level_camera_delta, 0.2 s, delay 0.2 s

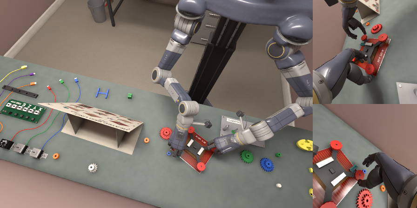R 140 846 208, 1 100 0, -32 0 -95, 53, tips 15 13 125, 24 80 125, 6 81 125, -10 40 66, -21 39 60. L 334 848 215, 0 100 0, 98 0 20, 53, tips 15 -13 124, 24 -81 125, 6 -81 126, -10 -40 66, -21 -39 59. Base. Camera 921, 3 88 47, 100 -3 0

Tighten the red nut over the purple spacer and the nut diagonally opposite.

R500504501500500500499t500502500i500499500m500499500r500500500l500500500 L500502499500500500499t499500500i500501500m501501499r500500499l500500500 B500500500
